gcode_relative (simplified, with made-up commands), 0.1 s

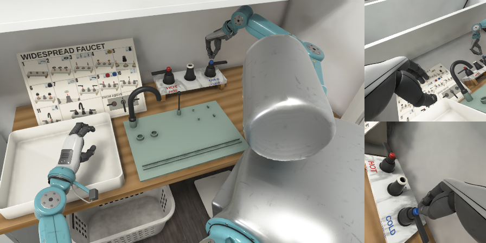R 539 -537 161, 0 0 -100, 99 -11 0, 0, tips 14 43 124, 21 50 126, 4 50 124. L 588 109 148, 35 -78 -52, -37 39 -84, 40, tips 15 -19 124, 21 -75 125, 4 -74 125. Base. Camera 81 375 709, 40 -60 -69, -82 -57 2

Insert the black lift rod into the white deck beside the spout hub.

T1 G91 G1 X-0.2 Y8.7 Z0.2 A0.0 B0.0 C0.5 S0.4
T1 M100 (thumb) -0.6 -7.1 1.5
T1 M100 (index) 0.5 5.7 0.8
T1 M100 (middle) -0.2 4.6 0.3
T2 G91 G1 X0.0 Y0.0 Z0.0 A0.0 B0.0 C0.0 S40.4
